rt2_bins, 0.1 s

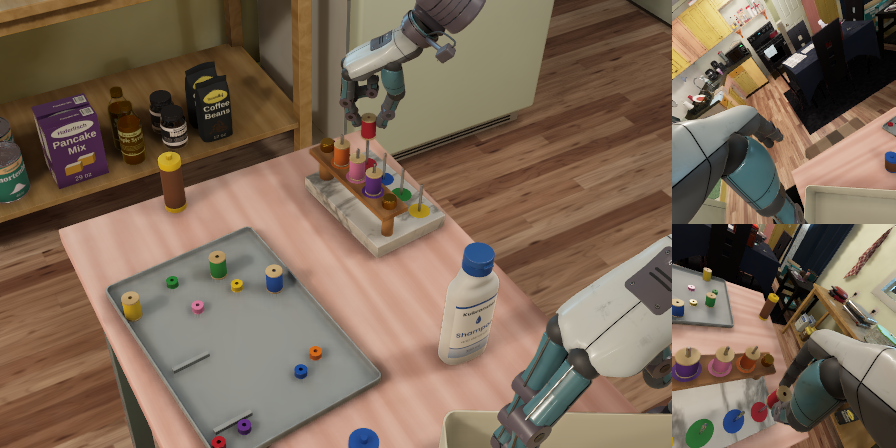R 421 -625 1011, 0 0 -100, 82 -57 0, 10, tips 22 37 153, 24 77 155, 9 56 79. L 686 158 1330, 0 0 -100, -100 0 0, 119, tips 22 14 152, 30 -130 154, 6 -130 154. Base. Camera 1052 411 1886, -35 -64 -68, -88 47 2

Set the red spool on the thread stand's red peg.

0 129 128 127 128 128 128 255 130 129 128 128 128 128 128 128 128 128 128 128 128 128 128 0 128 128 128 128 128 128 128 128 128 128 128 128
